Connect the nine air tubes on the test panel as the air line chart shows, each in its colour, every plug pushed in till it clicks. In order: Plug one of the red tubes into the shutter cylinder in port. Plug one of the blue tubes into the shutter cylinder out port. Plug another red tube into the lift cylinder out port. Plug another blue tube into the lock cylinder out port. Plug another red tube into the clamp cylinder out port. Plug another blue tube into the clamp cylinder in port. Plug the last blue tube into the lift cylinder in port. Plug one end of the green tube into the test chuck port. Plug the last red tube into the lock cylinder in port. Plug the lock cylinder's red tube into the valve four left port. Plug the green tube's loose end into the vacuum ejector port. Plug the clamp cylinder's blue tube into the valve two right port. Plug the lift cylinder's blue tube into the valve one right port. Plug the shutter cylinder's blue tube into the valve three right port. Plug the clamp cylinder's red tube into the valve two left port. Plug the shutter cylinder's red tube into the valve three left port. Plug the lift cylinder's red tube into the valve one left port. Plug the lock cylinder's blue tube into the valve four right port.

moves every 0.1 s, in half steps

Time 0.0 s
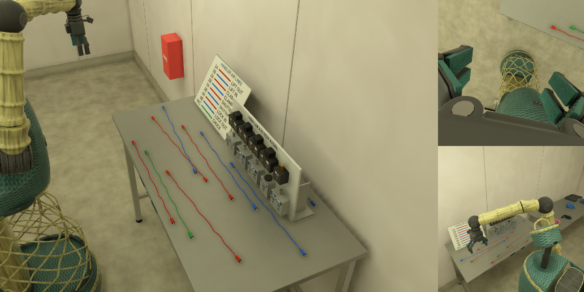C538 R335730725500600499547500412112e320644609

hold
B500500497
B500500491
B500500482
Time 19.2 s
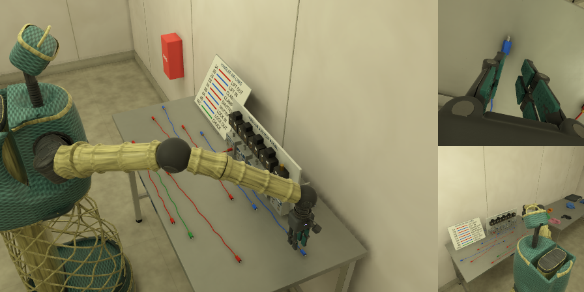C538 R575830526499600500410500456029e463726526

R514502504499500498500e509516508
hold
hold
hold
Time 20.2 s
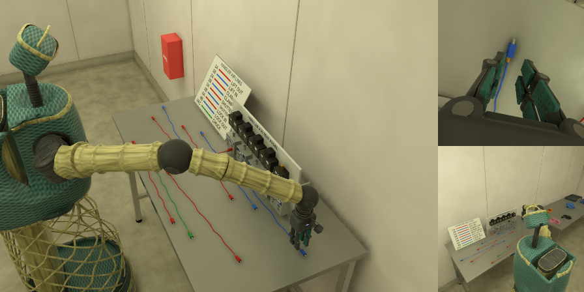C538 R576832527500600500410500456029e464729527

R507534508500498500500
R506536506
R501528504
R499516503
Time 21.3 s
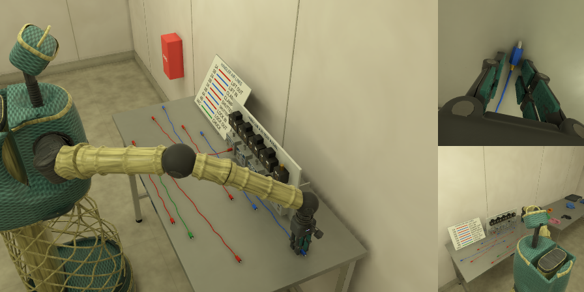C538 R577839527500600500411500455029e466735529

hold
hold
hold
hold
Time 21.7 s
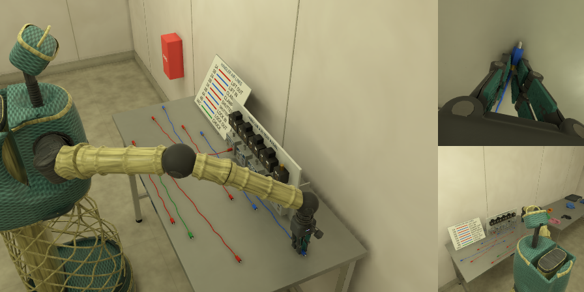C538 R577839527500600500411500455014e466735529

hold
R498482501
R497452499
R486424481498496501500
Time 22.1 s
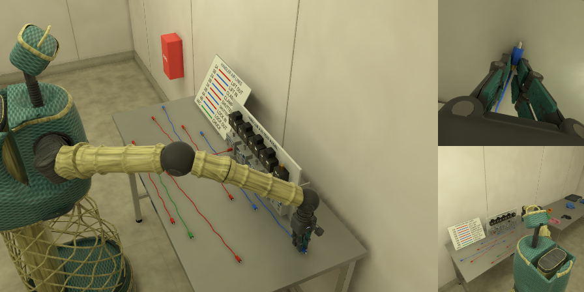C538 R577833527500600500411500455014e465732528

R465406448498492501500e459432450
R448404420500488500500
R438410404500486500500
R437420398498484501500
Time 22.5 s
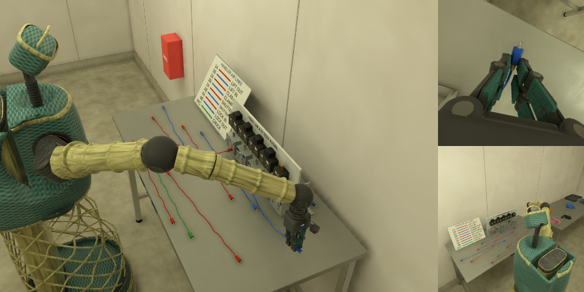C538 R566814509501600499415501447014e454716515

R434422397498484501500
R432420396499484503500e427456420
R431420394499484503500e427466422
R434424395498484501500e428468430
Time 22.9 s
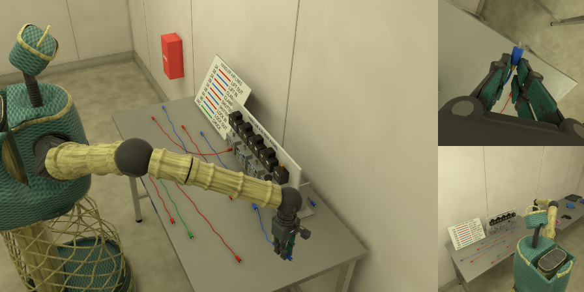C538 R552797487502600499423501437014e438706497

R434426395498484501500e427472435
R434422397496484501500e431478440
R432422398497484503500e432484444
R432420398499484503500e434488449
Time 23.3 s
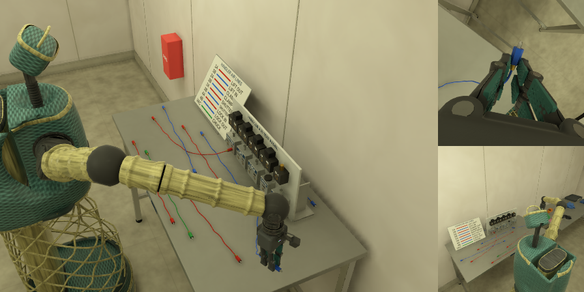C538 R538781463503600499431501428014e421700483

R433420399498484501500e437494453
R433420399496484501500e440498456
R432420402496484501500e455484478
R426416410498482501500e466456513
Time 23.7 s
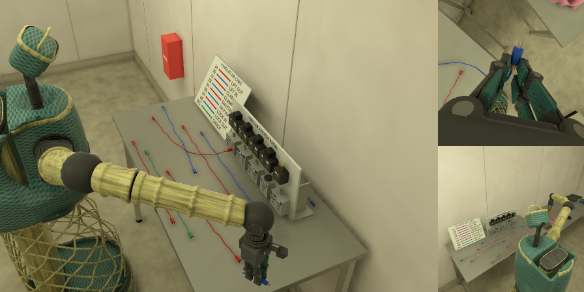C538 R525766439503600499440501420014e406696475

R415412424498478501500e478432545
R418422473496476499500e489420571
R431446547493476498500e498420587
R441466598493476498500e505436584
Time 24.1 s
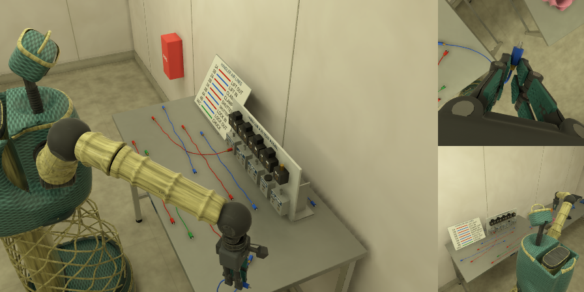C538 R510758434504600498455500411014e397672493

R451480633497478499500e512460565
R462498654499482498500e521486542
R472514660499482498500e541496544
R481526653500482500500e570502568
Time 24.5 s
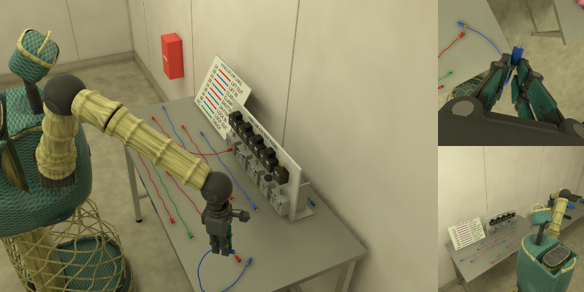C538 R501759464507600497467499405014e390654520

R487536645501482502500e589508591
R491542637502484499500e594516605
R491544624502484499500e575518585
R492550614503484501500e542512546
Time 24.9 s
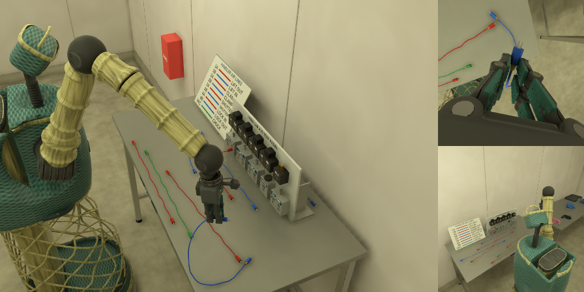C538 R496765500508600495479497402014e399650552

R494558600504484501500e513504527
R494566596506484500500e494494535
R485552618504484501500e484492543
R475530646502484499500e479490553
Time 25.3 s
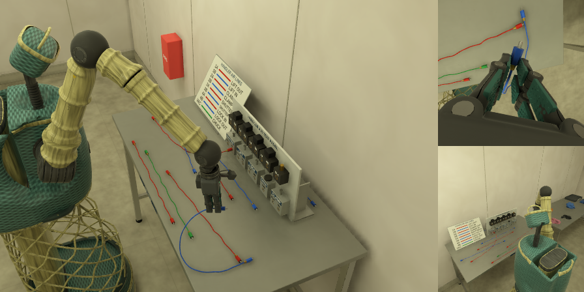C538 R495776518508600499490500401014e398649563

R468524659499484498500
R471526660499484498500
R474532651499484498500
R480538636502484499500
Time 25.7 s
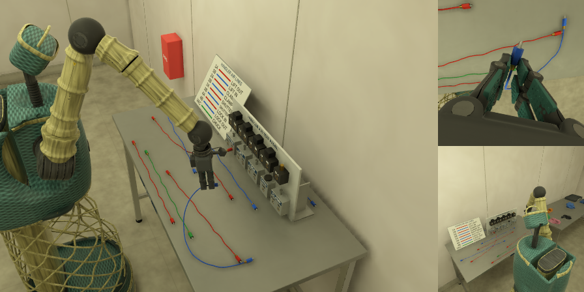C538 R487783557510600498503497400014e394648578

R485542620504484499500
R486546617506484500500
R479538634504484499500e497508551
R473532647501484497500
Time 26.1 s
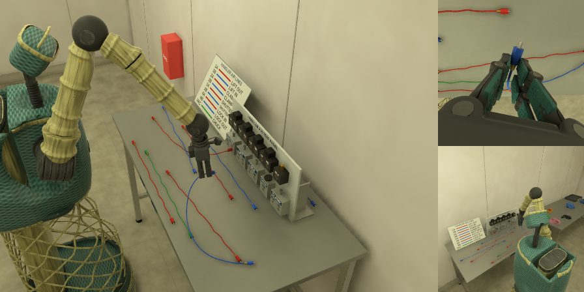C538 R484792584510599501515499401014e393649590

R475532646499482498500
R480536638502482499500e504514545
R482538631504484501500
R480536636504484499500
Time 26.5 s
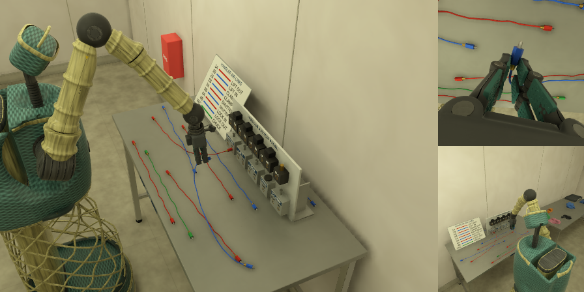C538 R479800614510599502527499404014e393652603

R478534643501484497500
R479538641502486499500
R488546636502486499500e519532555
R497552631504486499500e536536541
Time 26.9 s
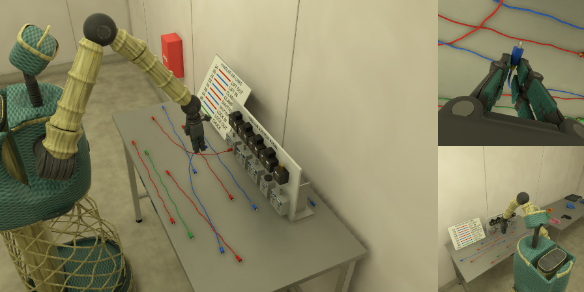C538 R475809644511599503538499407014e394659618

R510558618504490499500e563542522
R527566600e576552522
R547566575502498499500e581558519
R557558555e576558516
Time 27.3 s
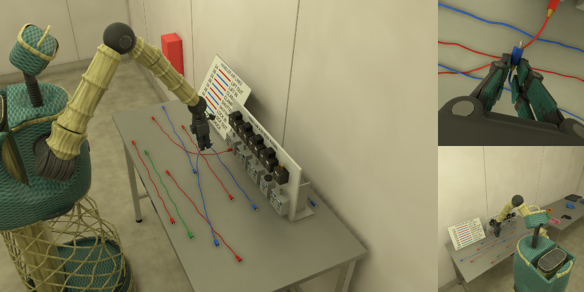C538 R480822662511599504541499409014e408670624

R558542538
R552532526
R541522517
R531516511
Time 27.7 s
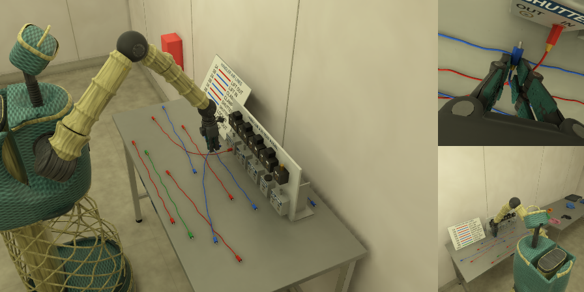C538 R491830669511599505541500409014e418679627

R518508505
hold
hold
hold
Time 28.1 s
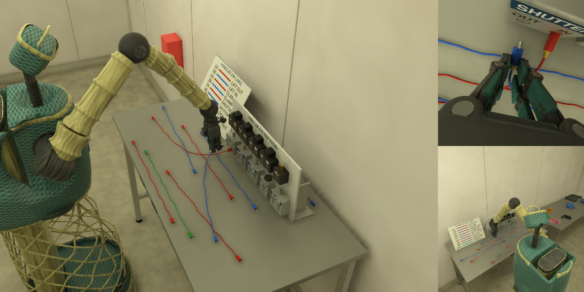C538 R493830670511599505541500409014e419681628

hold
hold
R500500500
hold
R502500499
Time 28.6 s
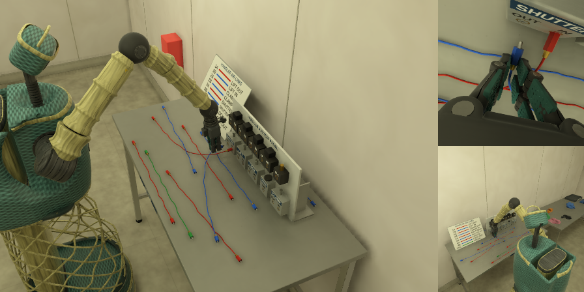C538 R493831670511599505541500409014e419681628

hold
R500500500
hold
R501500504
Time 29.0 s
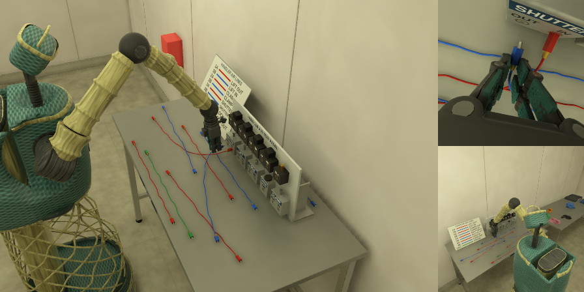C538 R493831669511599505541500409014e420681628

R505500511
R511500515
R515500514
R516500512
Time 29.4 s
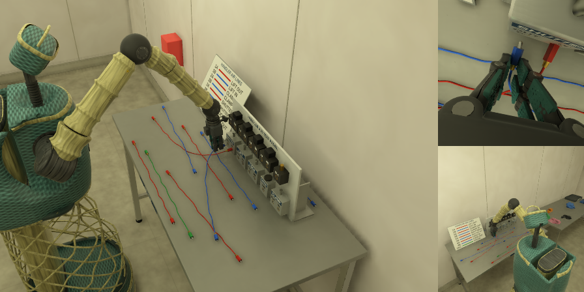C538 R496831672511599505541500409014e420683629

R515498508
R512498505
R510498505500500500500
R510496505
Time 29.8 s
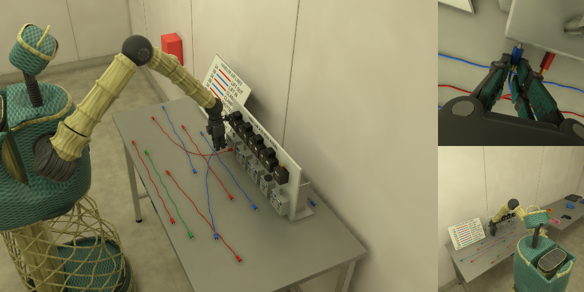C538 R498831673510599504541500409014e422684630

R510494505
R513494507
R517494507
R517494507
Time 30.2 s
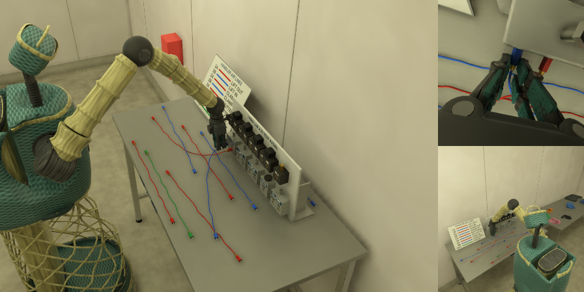C538 R499830674509599504541500409014e423685630

R517496507
R509498503
R503498501
R497498499
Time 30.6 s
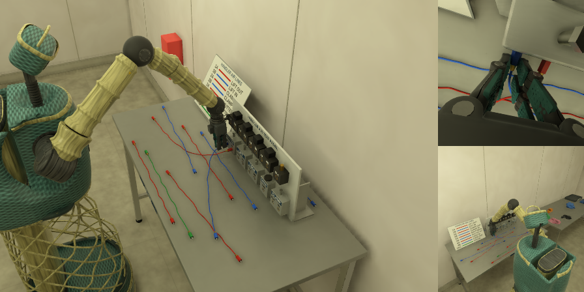C538 R499830674510599504541500409014e423685630

R496498499
hold
hold
R498498501
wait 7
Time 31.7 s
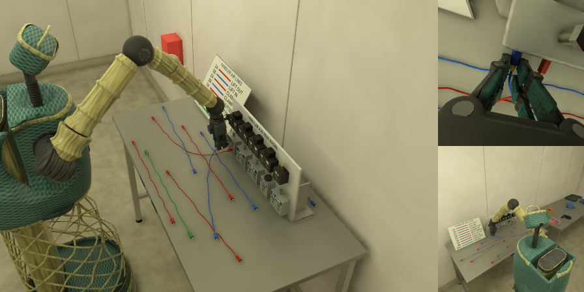C538 R499830674511599504541500409014e422685630

R500500500500500500515
hold
hold
hold
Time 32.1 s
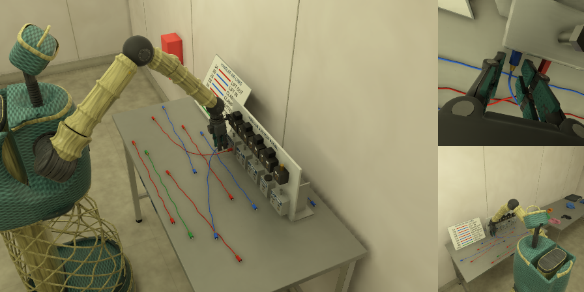C538 R499830674511599504541500409029e422685630

R497496499
R486480494
R472460486500504500500
R458450461501522502500
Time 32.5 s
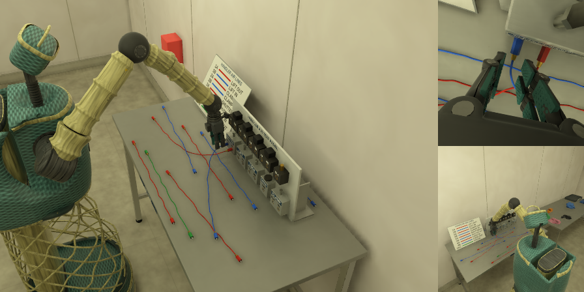C538 R496825672511599504538500408029e419681628

R450454434499542504500e448446483
R457470421499556504500e459456477
R470484419499560504500
R491494417500562506500
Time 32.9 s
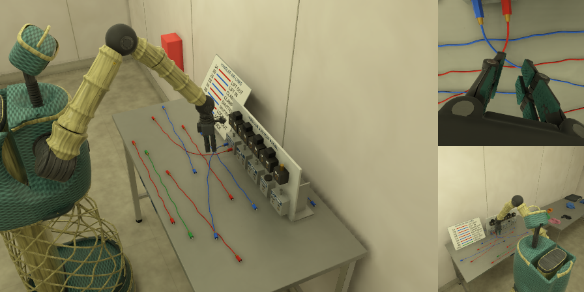C538 R488819655509600500498501400029e410671624

R505498417500562506500
R520506416500562506500
R532508415500562506500
R536510415502562506500
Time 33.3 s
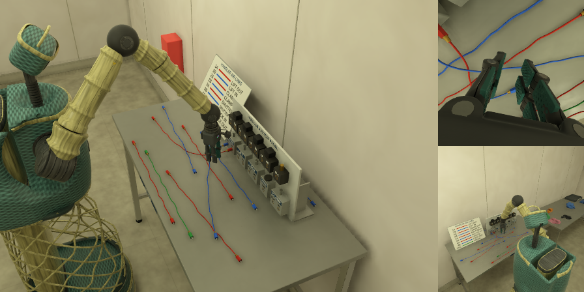C538 R492819639504600498458500409029e411672623

R539510417501562504500
R538510415501562502500
R538512415501560502500
R536516415503552501500
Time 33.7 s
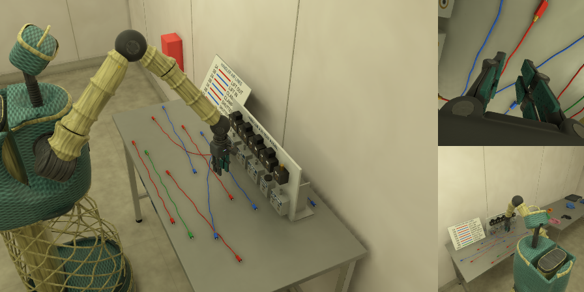C538 R501822618501600499419500442029e418675621

R535524418503542501500
R532528429500526500500
R526530448500510500500
R516524466
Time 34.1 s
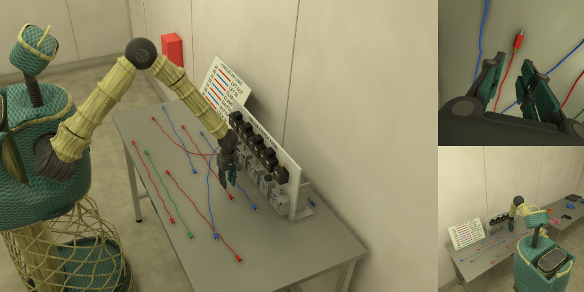C538 R507828605500600500410500456029e428680614

R509518476
R505508488
hold
R498500501
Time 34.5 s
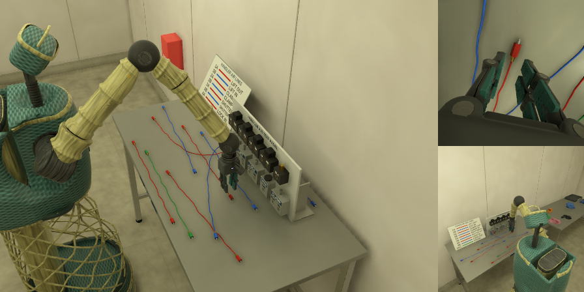C538 R509830602500600500410500456029e431681612

hold
hold
R500510500500502500500
R500524500
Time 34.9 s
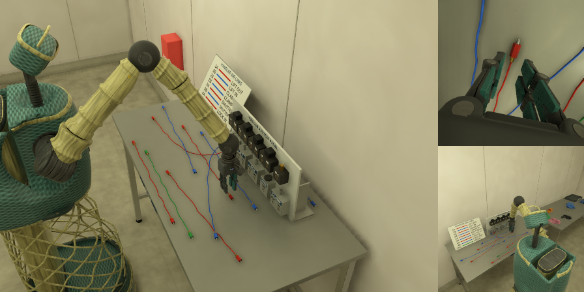C538 R508832602500600500410500456029e431682612

R500536500500502500500
R500540500500504500500
R500530500
R499520498
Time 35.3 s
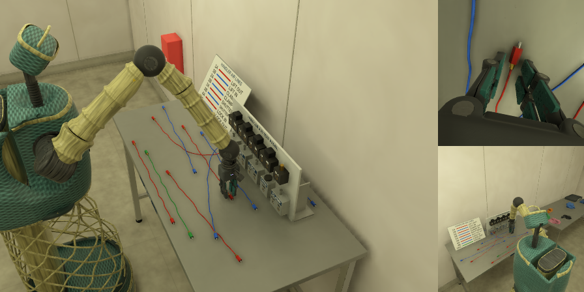C538 R509839602500600500409500458029e435686612

R500510500
hold
hold
R498500501500502500490
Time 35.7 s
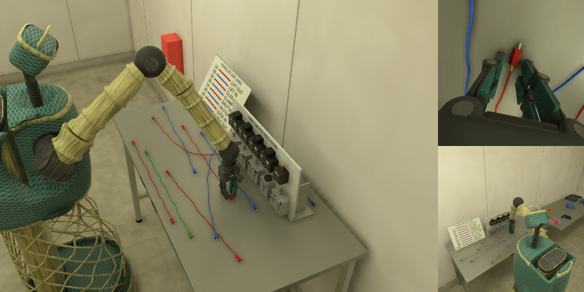C538 R509840602500600500409500458028e436687612

R498500501500502500490
R500500500499500498476
hold
hold
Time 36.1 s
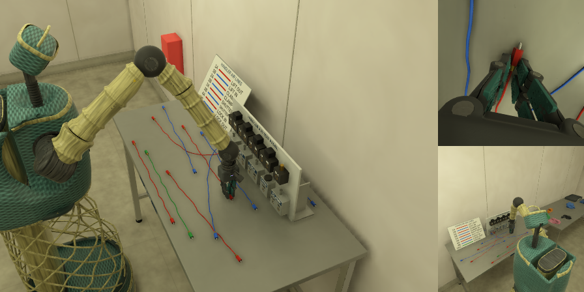C538 R509840602500600500409500458014e436687612

hold
R499490503500498500500
R495466510500494500500
R491446518498482501500
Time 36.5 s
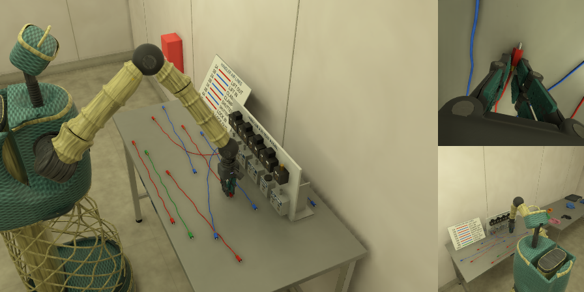C538 R508835603501600500411500455014e434685612

R486440521496460499500
R484444524495444497500
R481450527497438497500
R479458527497438499500
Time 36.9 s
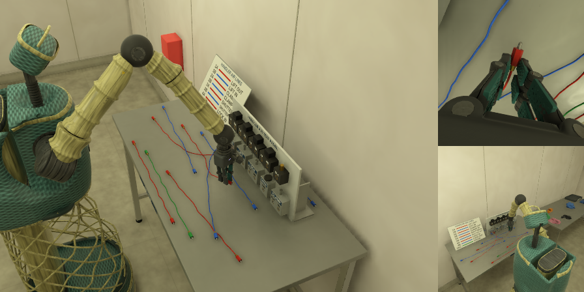C538 R504824608503600498436500423014e425675610

R476462531497438499500
R477472534497438497500
R477484541499438496500
R477498547499438496500
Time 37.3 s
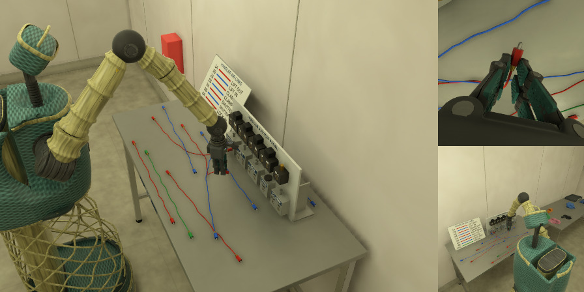C538 R499819616507600498479500402014e420669605

R480508548501438496500
R485518553501440496500
R494524561501444496500
R508528567501452496500
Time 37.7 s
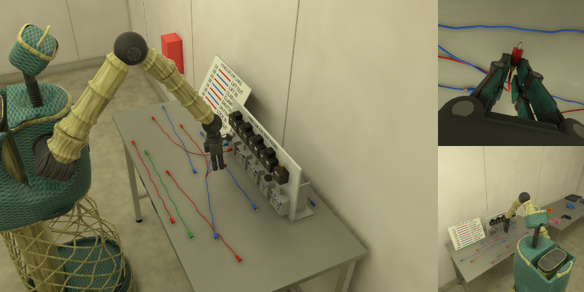C538 R497823628510599502522499403014e422669602

R523532568501464497500
R531530559502476499500
R532526549501484497500
R524520536501490497500
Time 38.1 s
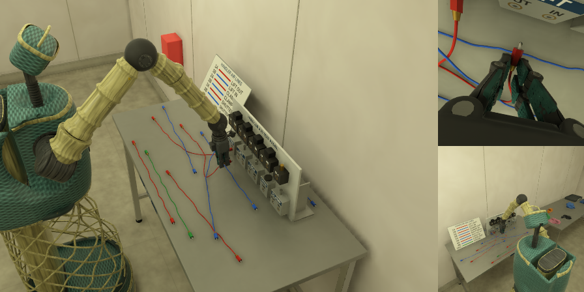C538 R503829641511599504539499408014e429676605

R515512527501494497500
R511506515
hold
R501502502500500500500
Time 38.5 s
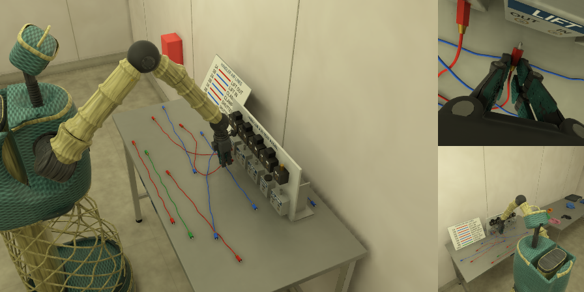C538 R505831643512599505541500409014e431679607

hold
hold
R502498499
R507498508500498500500
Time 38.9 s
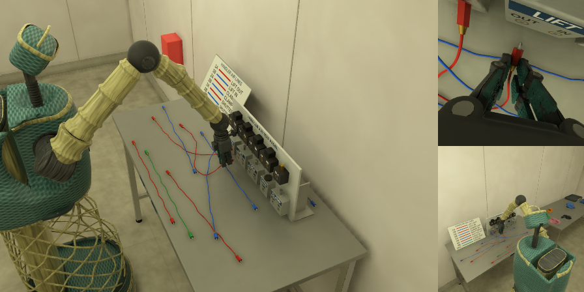C538 R505831644512599505541500409014e431679607

R514498517
R517500515
R516500512
R515498508
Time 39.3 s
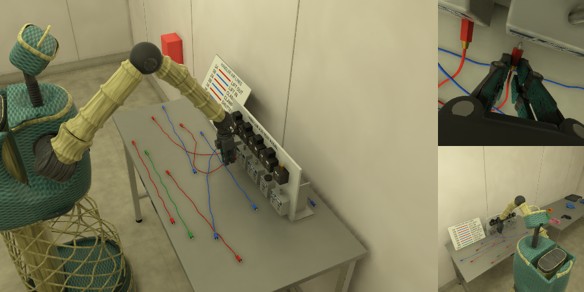C538 R509831647511599505542500409014e433681608

R513498507
R510498505
R512496505
R512494505
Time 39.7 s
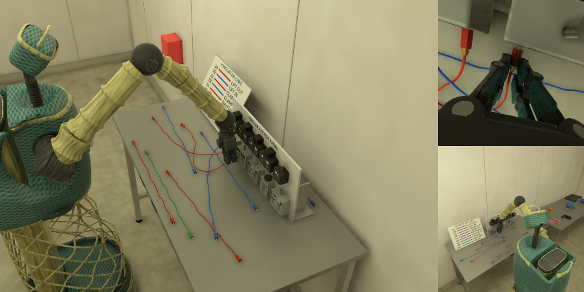C538 R511830648510599504542500409014e434683608

R514494504
R516494505501500497500
R519494507
R517494507
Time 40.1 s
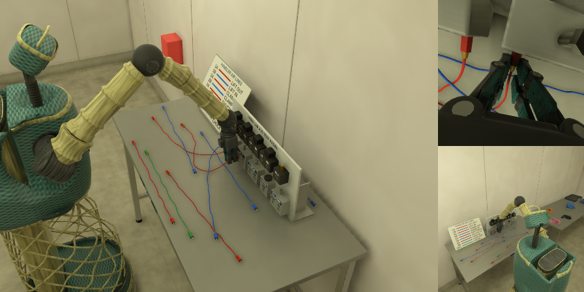C538 R512830648509599504542500409014e435684608

hold
R507498502
R499498498
R497498499
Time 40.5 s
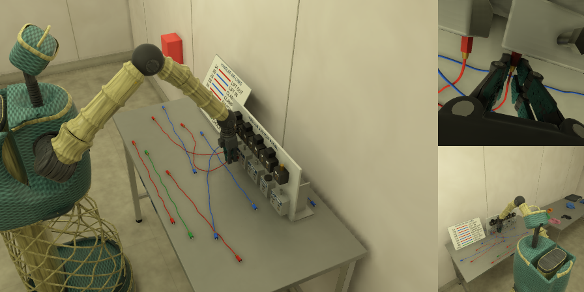C538 R512830648511599505542500409014e434683608

hold
hold
hold
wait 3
R498498501500500500515
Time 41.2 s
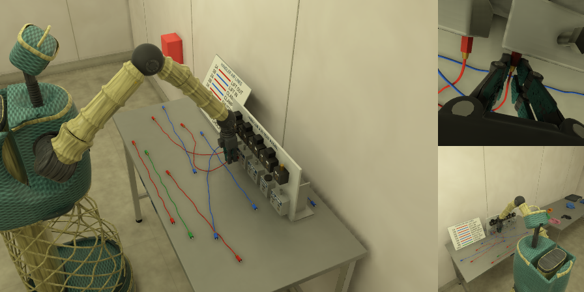C538 R512830648511599505542500409014e434683608

hold
hold
R500500500
R495492497
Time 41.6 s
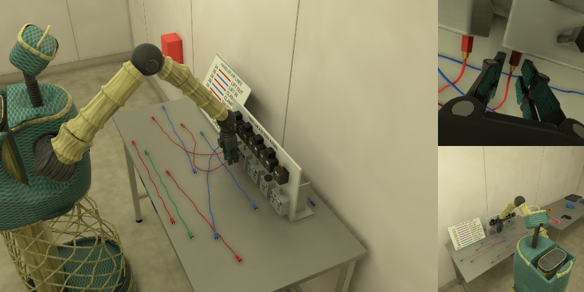C538 R512830648511599505542500409029e434683608

R482470489
R467454475502512499500
R453452450503534503500
R451462430504552505500
